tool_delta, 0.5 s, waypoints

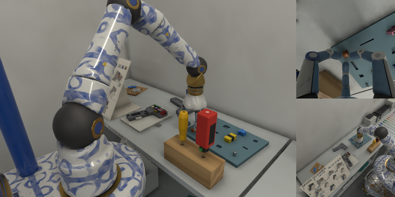R 164 464 724, 0 100 0, 91 0 -42, 23, tips 0 -20 133, 17 9 133, -17 10 133. Base. Camera 1303, -2 42 91, 100 5 0

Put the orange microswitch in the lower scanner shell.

R500502512500500500501t500500500i500500500m500500500 B500500500
